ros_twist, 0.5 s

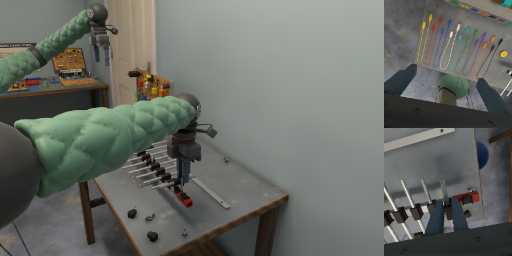R 781 -149 141, 0 0 -100, 38 -92 0, 15. L 492 535 368, 0 0 -100, 47 -88 0, 110. Camera 674 -834 577, 17 91 -38, 98 -17 3

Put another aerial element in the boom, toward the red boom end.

right_twist: {linear: {x: -0.001, y: -0.002, z: -0.005}, angular: {x: 0.00, y: 0.00, z: 0.00}}
right_gripper: {position: 0.000}
left_twist: {linear: {x: 0.001, y: 0.000, z: 0.000}, angular: {x: 0.00, y: 0.00, z: 0.00}}
left_gripper: {position: 0.110}
